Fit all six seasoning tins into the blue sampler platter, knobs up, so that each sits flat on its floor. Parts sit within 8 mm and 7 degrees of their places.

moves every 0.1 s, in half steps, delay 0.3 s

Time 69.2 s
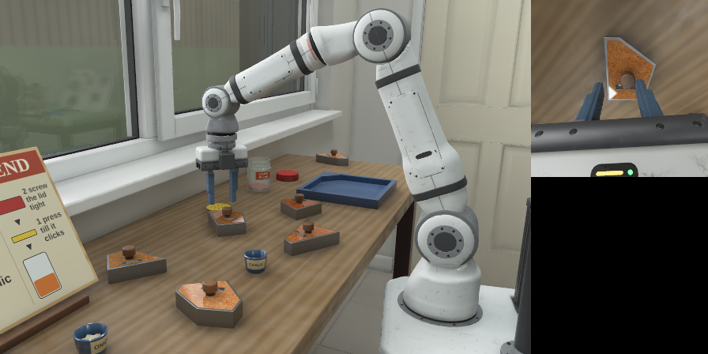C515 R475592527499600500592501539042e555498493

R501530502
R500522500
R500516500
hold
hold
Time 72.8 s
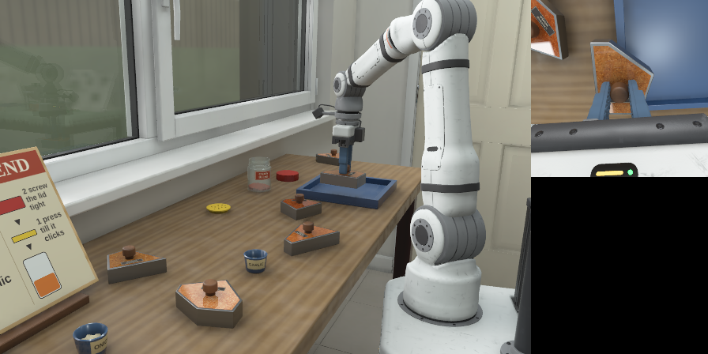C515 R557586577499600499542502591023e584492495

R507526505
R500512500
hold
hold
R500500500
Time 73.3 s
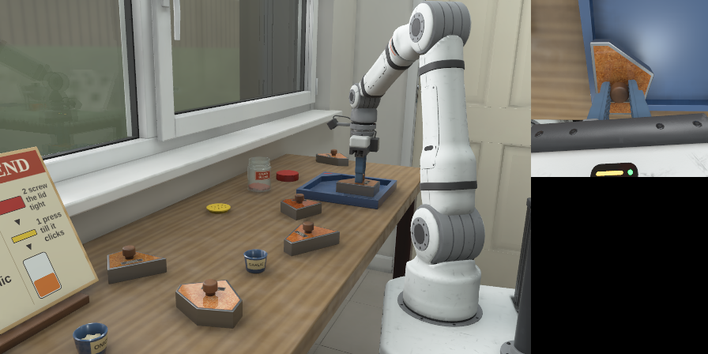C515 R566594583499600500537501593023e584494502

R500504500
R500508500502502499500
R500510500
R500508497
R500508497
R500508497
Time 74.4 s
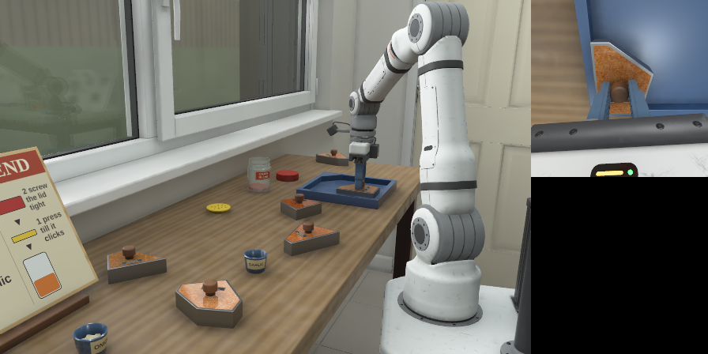C515 R566598583500600500538500593023e584494503

R502502499500500500519
hold
hold
hold
hold
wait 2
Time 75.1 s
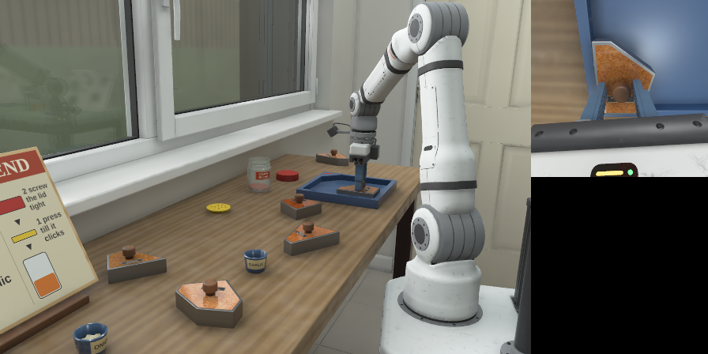C515 R567598582500600500538500593039e584494503

hold
R498500501500500500470
hold
R500500500
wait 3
R500500500500498500500
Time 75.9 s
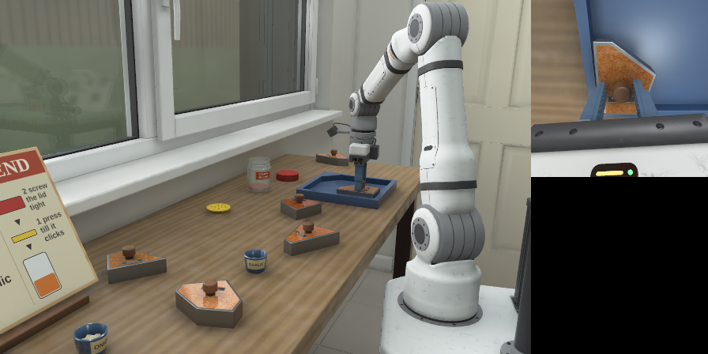C515 R567598583500600500538500593031e584494503

R500500500500496500500
R501500502500496500500
hold
hold
R500500500500500500519
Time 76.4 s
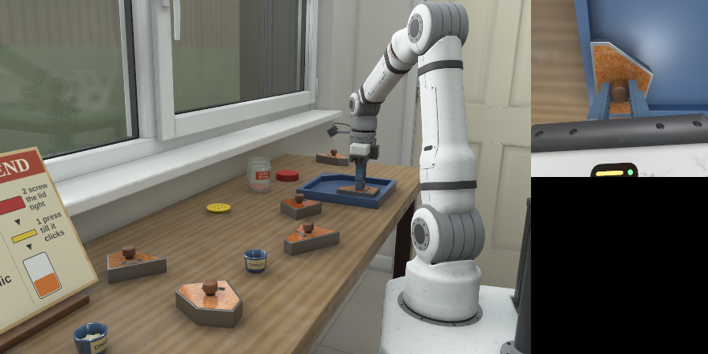C515 R567598583500600500537500593023e584494503

hold
hold
hold
hold
hold
hold
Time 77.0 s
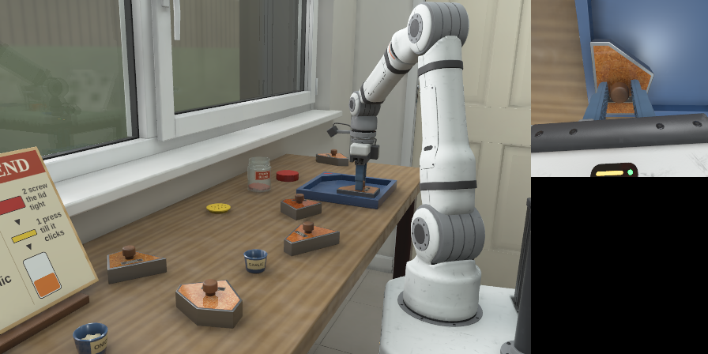C515 R567598583500600500536500593030e584494503

hold
R500484500
R497466497
R481446484500498500500
R463436469
R439444450500492500500
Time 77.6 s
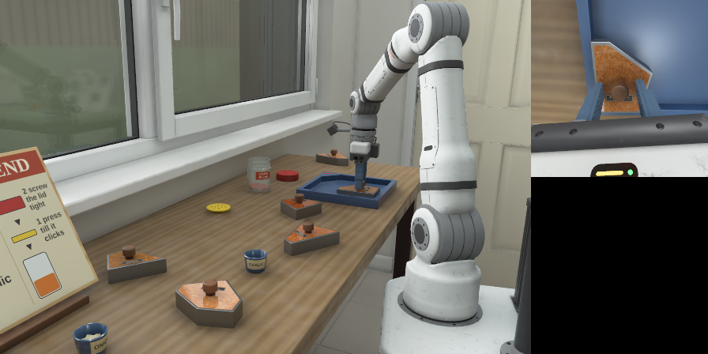C515 R567596583500600500536500593042e584494503

R424464436500486500500
R418482428500484500500
R415490425498482501500
R415496425498480501500
R414500426498480501500
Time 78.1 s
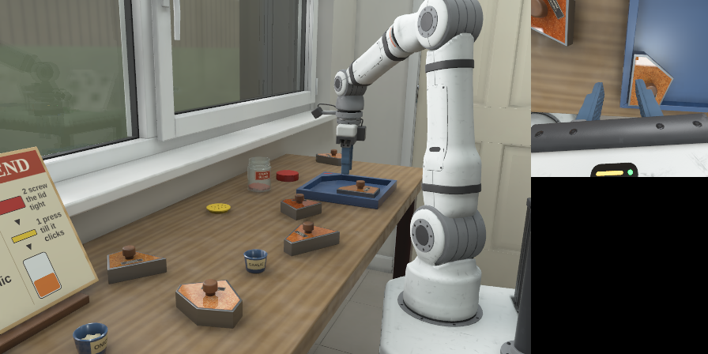C515 R553583571500600501529499596042e585492491

R414502426500482500500
R414502426500482500500
R412500425498480501500
R412500425498480501500
R414500426498480501500
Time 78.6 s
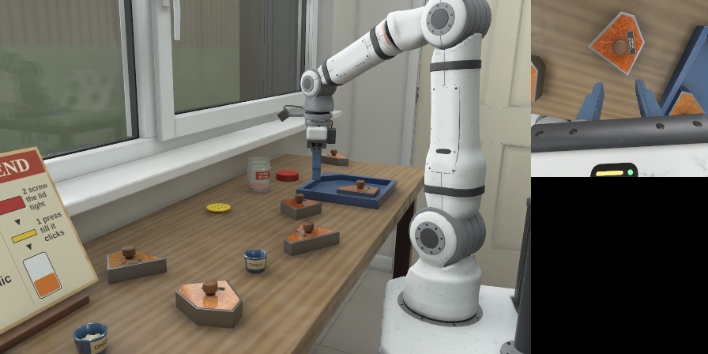C515 R530583551501600501512499599042e585491484

R414502426498480501500
R412502428498482501500
R411502426498482501500
R412502425498480501500
R414502426498480501500
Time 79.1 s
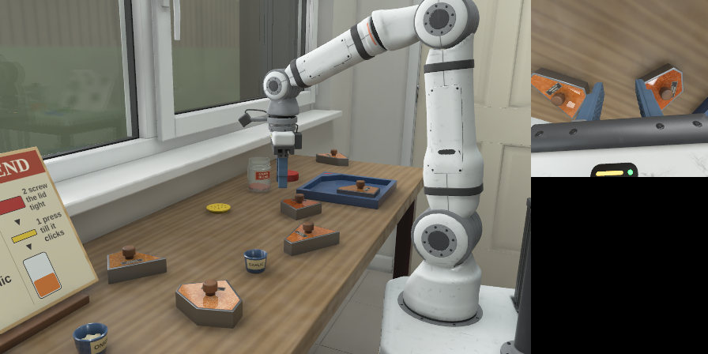C515 R507582531500600501494499600042e581491484

R412502428498480501500
R411502426498480501500
R412500425498482501500
R412500425500482500500
R414502426500480500500
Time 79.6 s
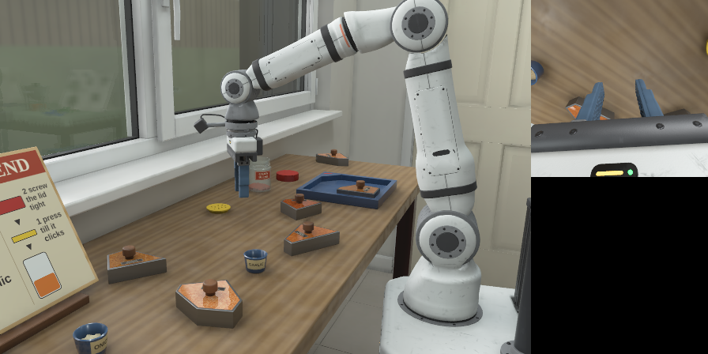C515 R484582512500600500476500597042e569493485

R412502428498480501500
R414502426498482501500
R414502426498482501500
R414502426498480501500
R415504428498480501500
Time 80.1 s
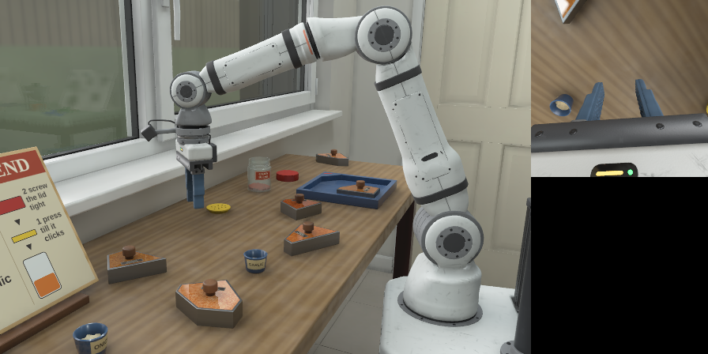C515 R461582492500600500460500592042e552498483

R418506428498484501500
R423510434501488502500
R444512453
R467512470498498501500
R487506488
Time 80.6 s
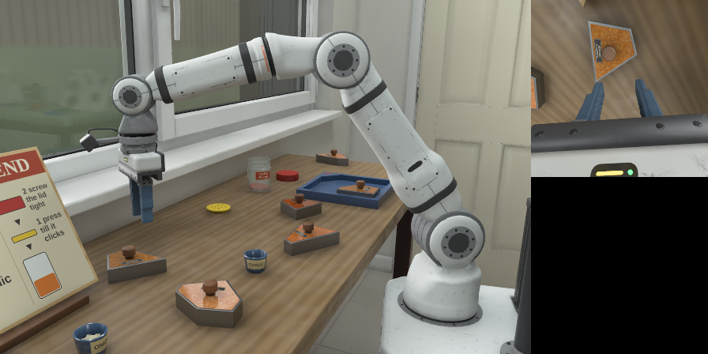C515 R438583473500600500446500584042e532509477

R496502495
hold
hold
R506514500
R513530500
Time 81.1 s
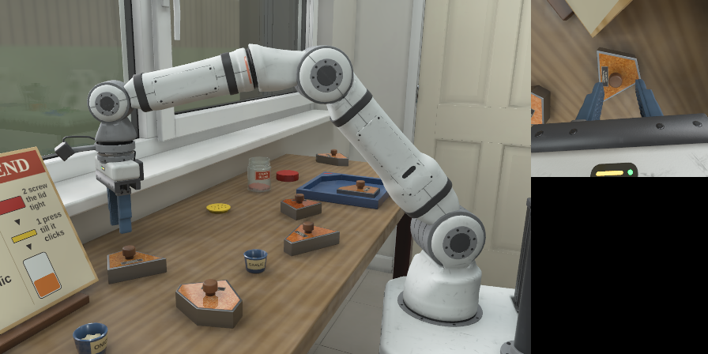C515 R432586467500600500444500583042e524515474

R516540500
R514542498
R507542499
R502536499
R500526500
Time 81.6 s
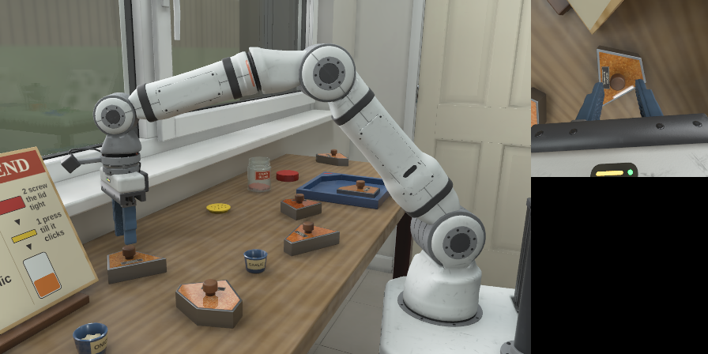C515 R434592467500600500444500583042e525514474

R503518500
hold
R500502500
hold
hold
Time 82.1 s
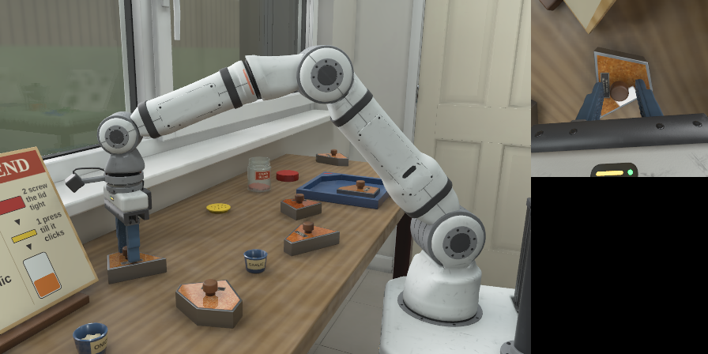C515 R435600467500600500444500583042e524515473

R500498500501500502470
hold
hold
hold
hold
hold
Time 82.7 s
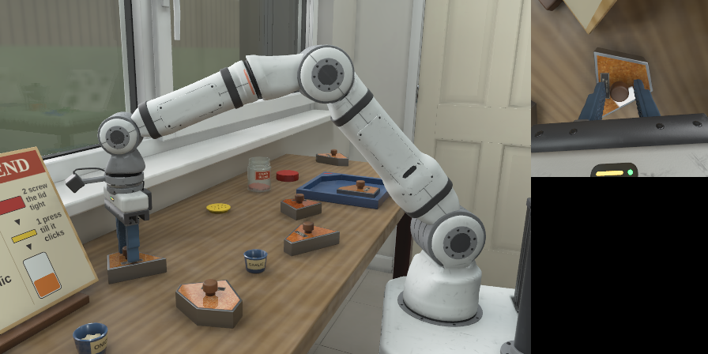C515 R435600467499600500444499583033e525515473

R500498500
R500486500
R501468502
R509440508
R521420519
R542424538500498500500
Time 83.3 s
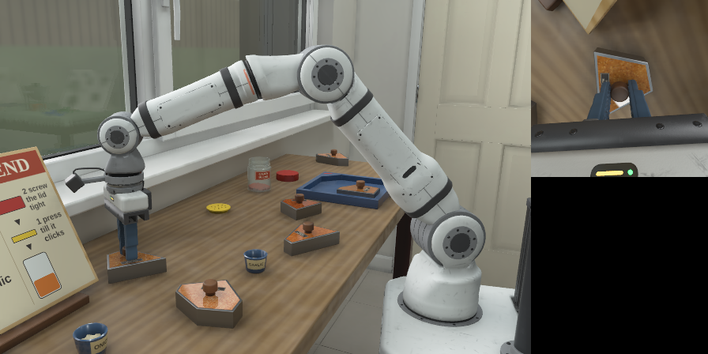C515 R435599467499600500444499583023e525515473

R561442556500496497500
R574462568500494497500
R578476573500490500500
R581488573500488500500
R582494575502490499500
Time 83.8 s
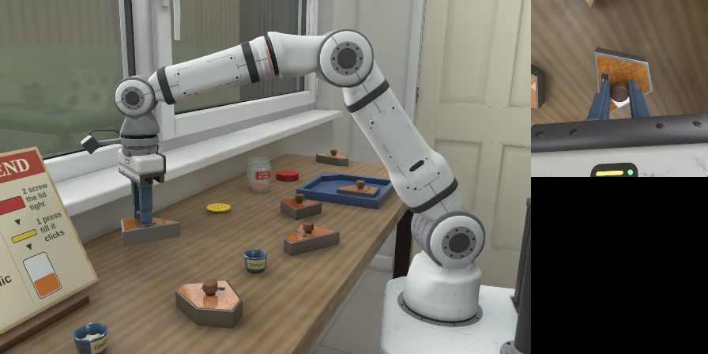C515 R443582474499600500443499582023e535507477

R581498573502490499500
R581498573500488500500
R579498575500488500500
R579498575502490499500
R581498573502490499500
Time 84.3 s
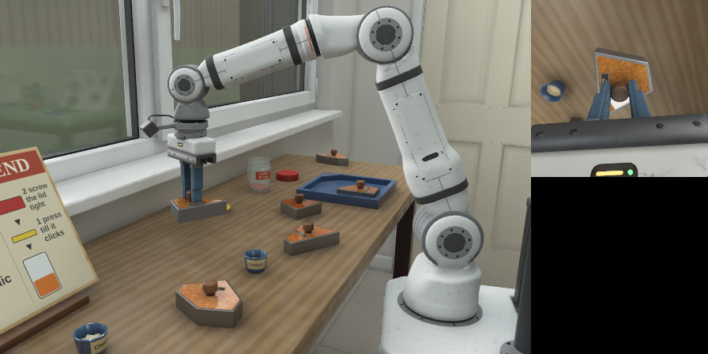C515 R462579492499600500436499577023e554498483

R581498573502490499500
R582498575502490499500
R579500575500488497500
R579498575499488498500
R579498575500490500500
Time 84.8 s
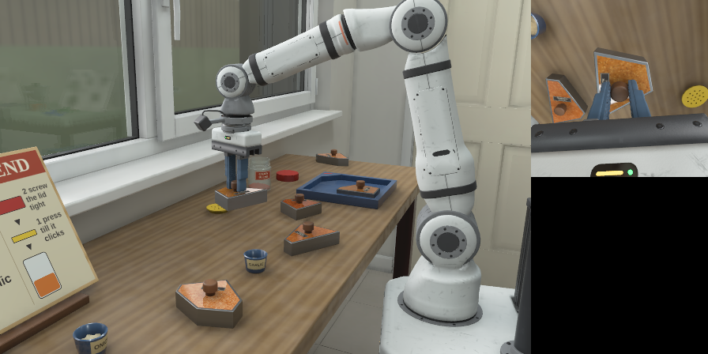C515 R486579514499600500428499569023e570493485

R582498575502490499500
R580498576502488499500
R578500576502488499500
R579498575502490499500
R579498575502490499500
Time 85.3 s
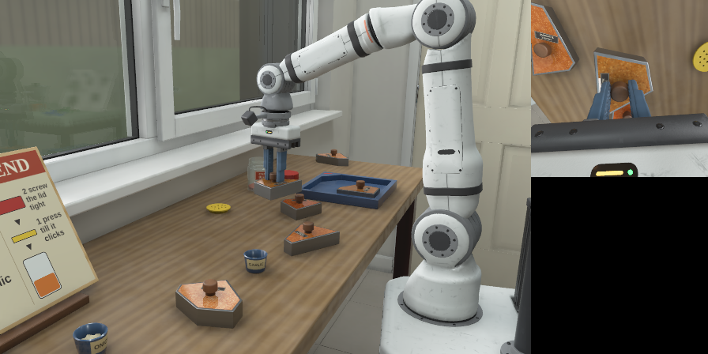C515 R507579533499600500421500562023e581492484

R580500576502490499500
R580500576500488500500
R579498577500488500500
R579498577502490499500
R579498577502490499500
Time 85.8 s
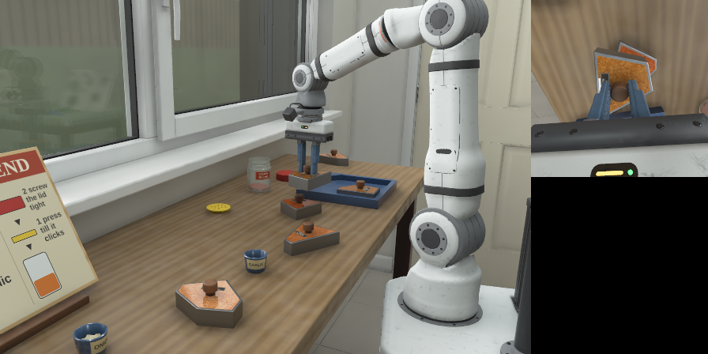C515 R529579553500600500416500554023e585491484

R580498576502488499500
R579500577502488499500
R579500577500490497500
R579500577500490497500
R579502577500490500500
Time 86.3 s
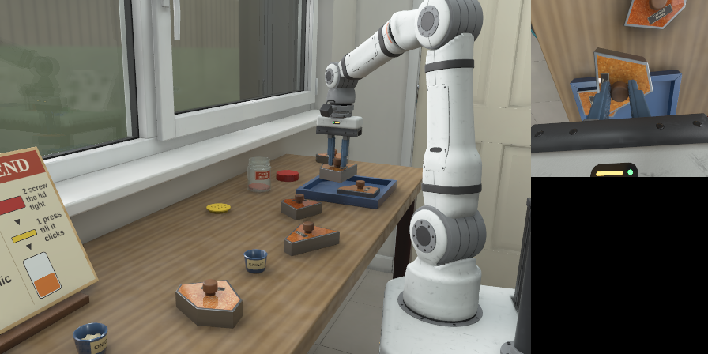C515 R550579573499600500410499544023e584492491

R578508576500492500500
R571522568502494499500
R557536554
R532538531
R510534512
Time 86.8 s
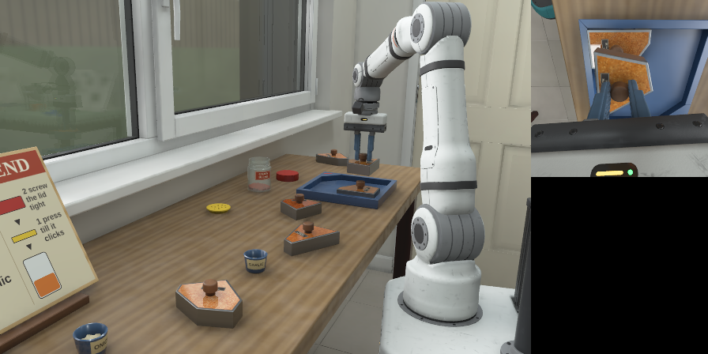C515 R572580592500600500407500536023e585495505

R498520501
hold
hold
hold
R500502500
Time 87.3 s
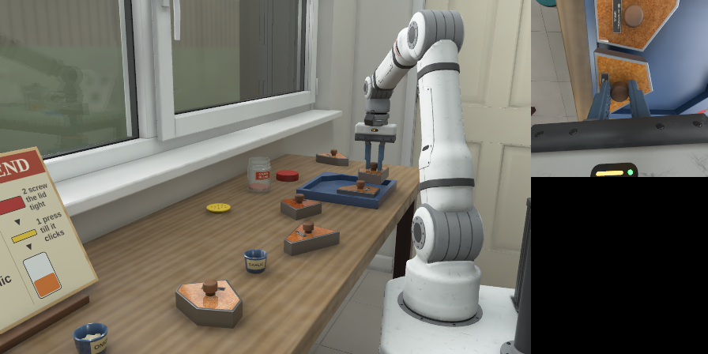C515 R579589600500600500406500535023e586497513

R502506499
R502508499
R502508499500502500500
R502510499
R500510500
R500510500
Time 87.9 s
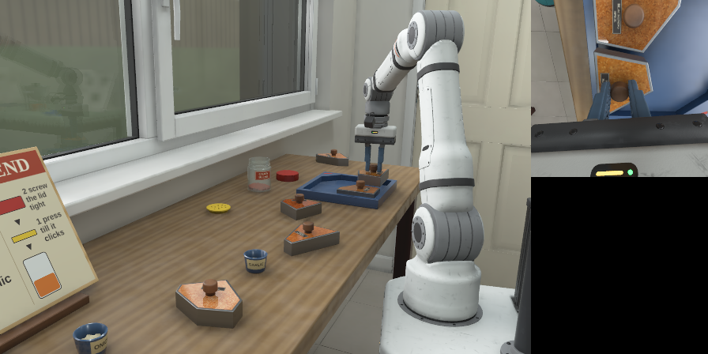C515 R579590600500600501406500535023e586497513

R500508500
R500508500
R500508500
R502510499
R502508499
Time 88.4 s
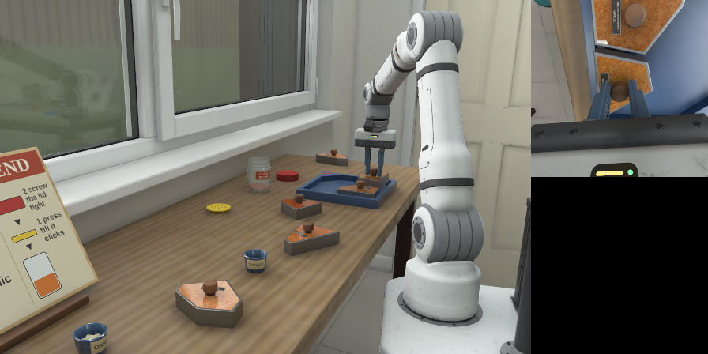C515 R580593600500600501406500535023e586498514

R502508499
R500508497
R502510496
R500510497
R500506500
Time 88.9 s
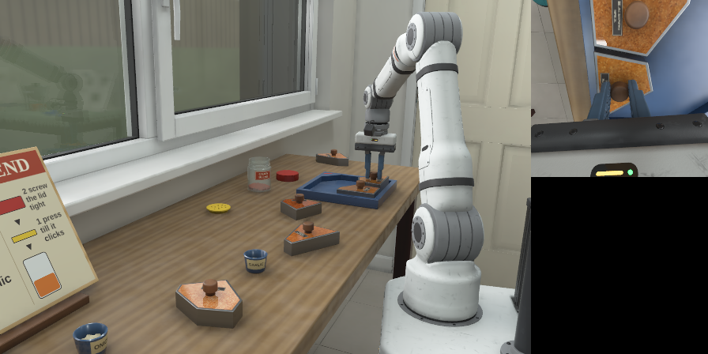C515 R580596599500600501406500535023e586498515

R500502500
hold
hold
R500500500500500500519
hold
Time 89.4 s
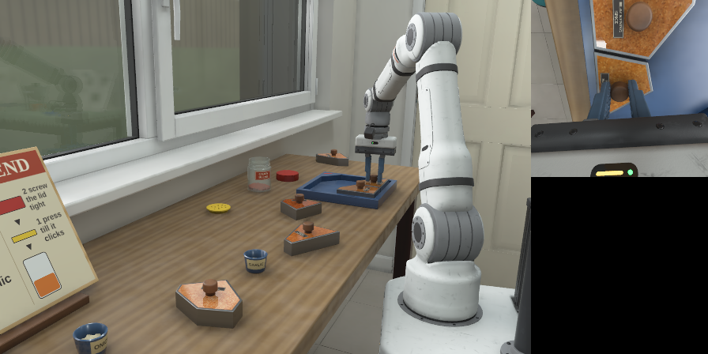C515 R580597599500600501406500535023e586498515

hold
hold
hold
hold
hold
hold
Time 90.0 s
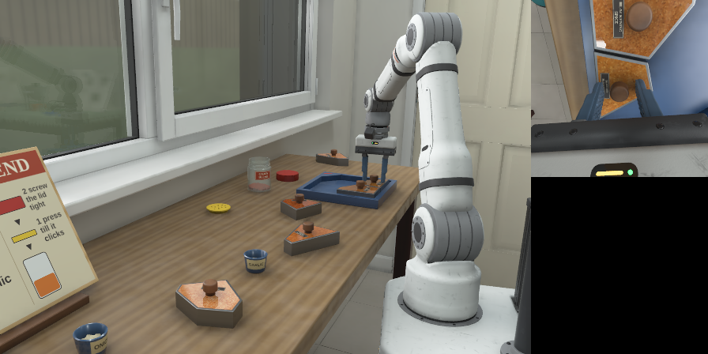C515 R580597599500600501407500536042e586498515

R500486500
R497468497
R489448481500506500500
R476438460500514500500
R463448435500534500500
R453466417498554501500
R448482408498564501500
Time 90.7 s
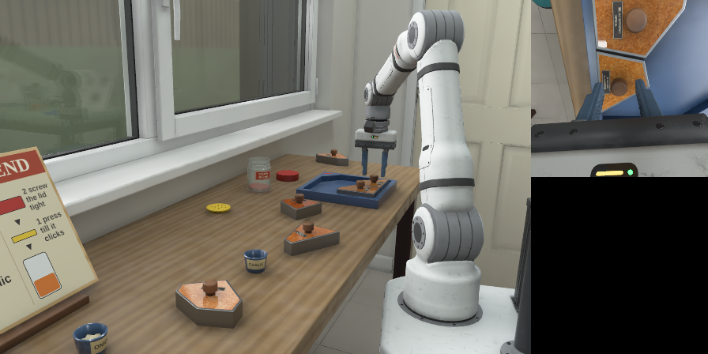C515 R579591598500600501407500537042e586497512

R447488406500566500500
R445494408500568500500
R445498408498568501500
R445500405498568501500
R445500405498568501500
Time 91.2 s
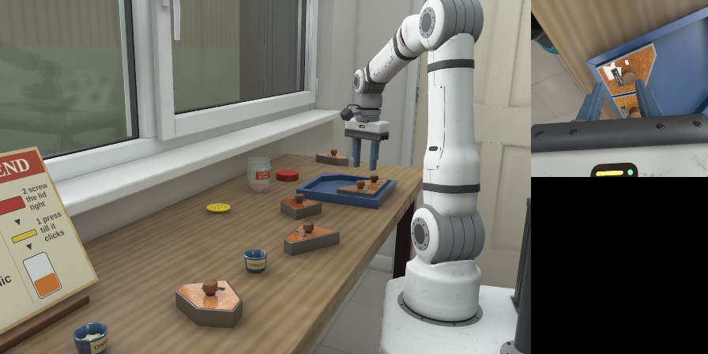C515 R567583576500600501434499575042e587492491

R445500405498568501500
R447500406498568501500
R445500405498568501500
R444500406498566501500
R444502406498566501500
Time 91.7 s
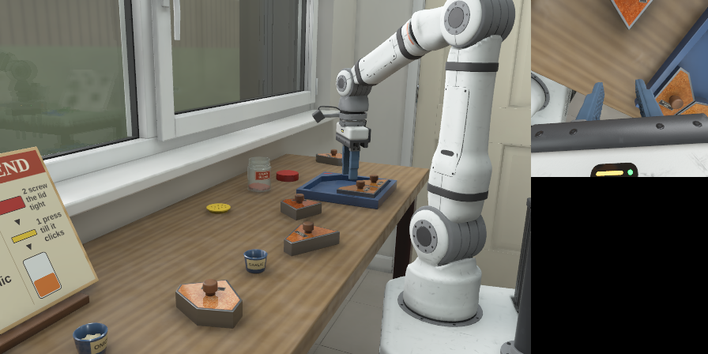C515 R552582551500600501490499600042e592491473

R444502406498568501500
R444502406498568501500
R445502408498566501500
R446506409498560501500
R451508418498552501500
